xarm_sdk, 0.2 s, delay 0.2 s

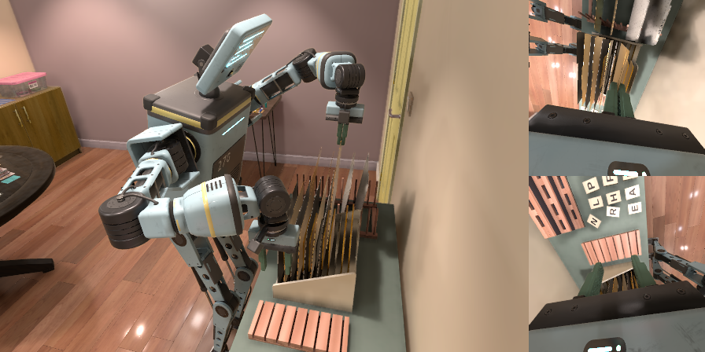R 419 -416 1075, 1 1 -100, -99 -10 -1, 50. L 486 41 1225, -6 0 -100, 99 10 -6, 2. Base. Camera 647 -994 1686, -34 80 -49, 93 36 -5
right.set_servo_cartesian([419.1, -415.9, 1075.4, -179.6, 0.6, -84.0])
right.set_gripper_position(387)
left.set_servo_cartesian([486.2, 41.0, 1225.0, -176.8, -0.6, 95.6])
left.set_gripper_position(14)
base.move(0.0, 0.0, 0.0)

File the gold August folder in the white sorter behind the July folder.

right.set_servo_cartesian([419.4, -415.7, 1075.4, -179.6, 0.6, -84.0])
left.set_servo_cartesian([480.4, 41.6, 1196.0, -177.3, -0.1, 95.6])
left.set_gripper_position(0)
